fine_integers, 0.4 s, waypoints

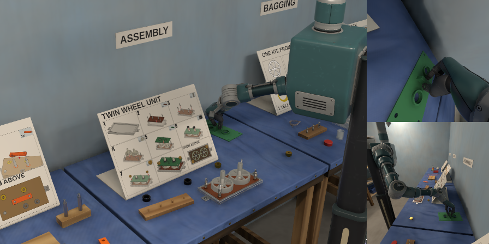R 546 -406 24, -9 -34 -94, 96 -27 0, 0, tips 15 37 124, 16 56 125, 6 44 68, -10 40 60, -21 40 54. Base. Camera -258 1300 980, 44 -78 -45, -87 -50 1
54646,-40622,2444,23069,17491,-4134,0,1474,3709,12418,1596,5642,12520,640,4354,6785,-971,3985,5981,-2089,3968,5432,0,0,0

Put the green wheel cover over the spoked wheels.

54636,-40590,3224,23069,17495,-4138,26,1721,5475,11760,1929,4023,11863,639,4352,6525,-968,4097,5728,-2085,4024,5246,-12,10,0
